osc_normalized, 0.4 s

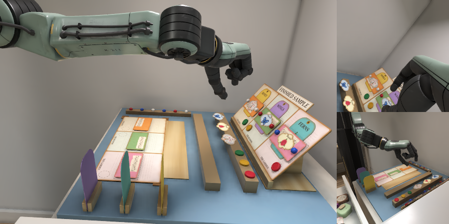R 777 -183 226, 46 22 -86, 77 38 51, 21, tips 20 27 148, 20 82 150, 8 52 89, -13 48 80. Camera 440 -684 378, 30 88 -37, 95 -31 4

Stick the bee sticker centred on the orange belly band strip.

[0.098, -0.019, 0.000, 0.006, 0.000, 0.008, 0.64, 0.003, 0.013, -0.003, 0.000, 0.000, 0.000, 0.000, 0.000, 0.000, 0.000, 0.000, 0.000]
